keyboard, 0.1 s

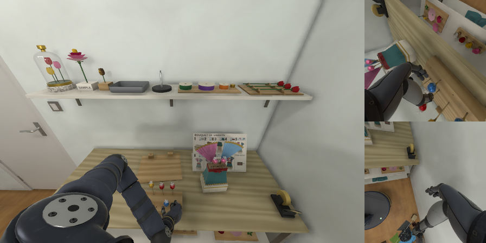R 472 402 -71, -32 91 -28, 69 42 59, 96, tips 15 -12 123, 21 106 124, 4 106 125, -13 107 122, -28 104 102. L -72 733 313, -45 53 72, -89 -37 -28, 44, tips 15 -18 124, 24 -76 125, 6 -76 125, -10 -40 66, -21 -39 59. Base. Head 34 32. Camera 845, 0 52 85, 100 0 0

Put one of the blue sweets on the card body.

L> a3 f4 w6
